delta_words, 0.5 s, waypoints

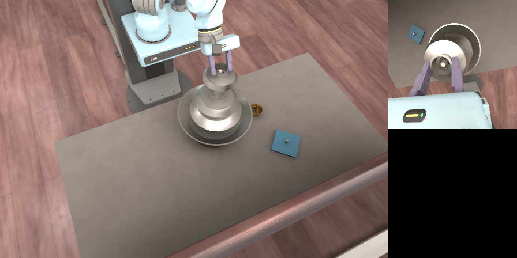R 67 635 559, 17 86 -48, -94 -1 -35, 39. Base. Camera 991, 1 87 49, 100 -1 0

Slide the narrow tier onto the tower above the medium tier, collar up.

R left 1 down 8 near 1 close 12
